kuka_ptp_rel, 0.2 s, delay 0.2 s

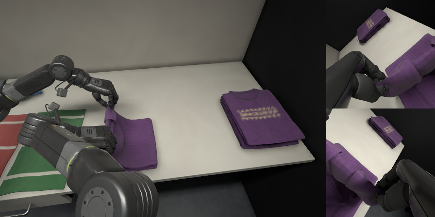R joints 135 8 -102 103 88 -103 125, 473 -17 988, 9 -7 -99, 78 -61 12, 3, tips 16 32 125, 21 50 126, 5 50 126, -13 49 122, -28 49 109. L joints 105 35 -73 78 99 -67 -13, 622 106 987, 6 -9 -99, -56 82 -11, 3, tips 15 -33 125, 22 -51 126, 3 -52 126, -13 -48 122, -27 -49 109. Torso joints 172. Base. Camera 310 -341 1525, 57 35 -75, 52 -86 0

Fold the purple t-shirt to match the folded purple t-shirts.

R: PTP_REL {A1 0.54, A2 -3.14, A3 -1.87, A4 0.66, A5 0.35, A6 0.62, A7 3.29}
R: GRIP(0.0)
L: PTP_REL {A1 -2.58, A2 3.26, A3 0.76, A4 3.55, A5 -0.02, A6 2.93, A7 -0.62}
L: GRIP(0.0)
